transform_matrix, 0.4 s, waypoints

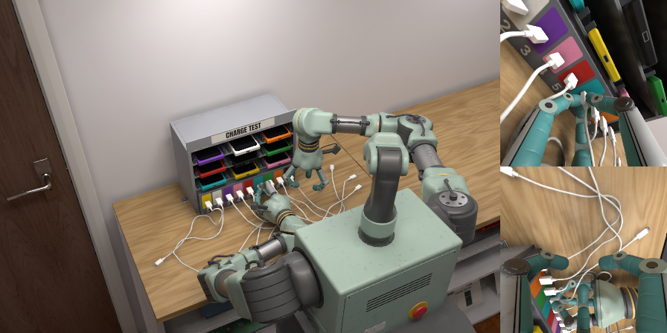R 532 -147 88, 0 0 -100, -79 61 0, 48, tips 0 -32 133, 28 16 133, -28 16 132. L 610 -33 50, 99 -1 -11, 11 -4 99, 2, tips 0 11 145, 6 -7 144, -4 -7 144. Base. Camera -543 495 1253, 69 -30 -66, -42 -91 -3
right matrix: -0.612 -0.791 0.003 0.532 -0.791 0.612 0.002 -0.147 -0.004 -0.001 -1.000 0.088; gripper: 0.048; thumb: 0.000 -0.032 0.133; index: 0.028 0.016 0.133; middle: -0.028 0.016 0.132
left matrix: 0.010 0.108 0.994 0.610 0.999 -0.036 -0.006 -0.033 0.035 0.993 -0.108 0.050; gripper: 0.002; thumb: 0.000 0.011 0.145; index: 0.006 -0.007 0.144; middle: -0.004 -0.007 0.144
base: 0.000 0.000 0.000

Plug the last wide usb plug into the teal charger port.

right matrix: -0.612 -0.791 0.001 0.533 -0.791 0.612 0.003 -0.147 -0.002 0.001 -1.000 0.087
left matrix: 0.005 0.103 0.995 0.630 0.999 -0.038 -0.001 -0.030 0.038 0.994 -0.103 0.049; gripper: 0.046; thumb: 0.000 -0.024 0.119; index: -0.029 0.018 0.103; middle: 0.031 0.018 0.103
